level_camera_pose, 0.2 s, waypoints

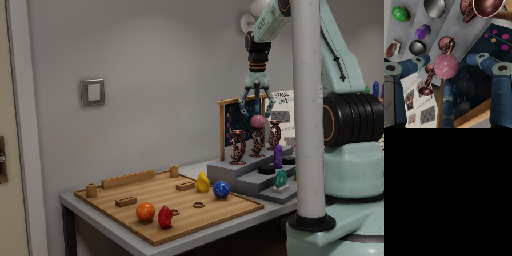R 229 224 1505, 1 100 5, -77 -3 63, 67, tips 0 -41 146, 36 21 146, -36 21 146. Base. Camera 469, 0 18 98, 100 2 0
R557556626501600505423497563067t500500500i500500500m500500500 B500500500

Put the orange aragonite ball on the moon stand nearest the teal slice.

R552553617501600505423497563067
